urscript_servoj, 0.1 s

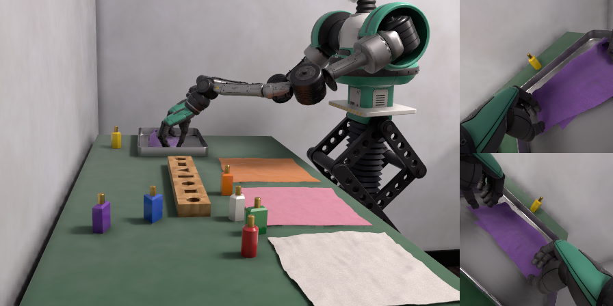R joints 37 25 -24 75 32 -61 5, 623 -225 25, 0 4 -100, 99 17 0, 19, tips 15 30 125, 21 64 125, 4 64 125, -12 65 122, -28 66 109. L joints 62 1 -61 47 23 -55 44, 658 -19 28, 2 -3 -100, -100 8 -2, 18, tips 15 -30 124, 21 -64 125, 4 -63 125, -12 -65 121, -28 -66 109. Torso joints 289. Base. Camera 767 1431 370, -20 -95 -24, -98 19 5
servoj([0.6470, 0.4280, -0.4127, 1.3130, 0.5508, -1.0653, 0.0951]) # right
rq_move(205) # right
set_thumb([0.015, 0.030, 0.125]) # right
set_index([0.021, 0.064, 0.125]) # right
set_middle([0.004, 0.064, 0.125]) # right
set_ring([-0.012, 0.065, 0.122]) # right
set_little([-0.028, 0.066, 0.109]) # right
servoj([1.0768, 0.0135, -1.0598, 0.8279, 0.4083, -0.9637, 0.7687]) # left
rq_move(206) # left
set_thumb([0.015, -0.030, 0.124]) # left
set_index([0.021, -0.064, 0.125]) # left
set_middle([0.004, -0.063, 0.125]) # left
set_ring([-0.012, -0.065, 0.121]) # left
set_little([-0.028, -0.066, 0.109]) # left
set_torso([0.289])
set_base([0.000, 0.000, 0.0000])

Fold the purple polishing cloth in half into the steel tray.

servoj([0.6428, 0.4237, -0.4149, 1.2990, 0.5472, -1.0481, 0.0913]) # right
rq_move(204) # right
set_thumb([0.015, 0.030, 0.124]) # right
set_index([0.021, 0.065, 0.125]) # right
set_ring([-0.012, 0.064, 0.122]) # right
servoj([1.0726, 0.0046, -1.0617, 0.8051, 0.4039, -0.9446, 0.7669]) # left
rq_move(205) # left
set_thumb([0.015, -0.029, 0.124]) # left
set_middle([0.004, -0.064, 0.125]) # left
set_little([-0.027, -0.066, 0.109]) # left
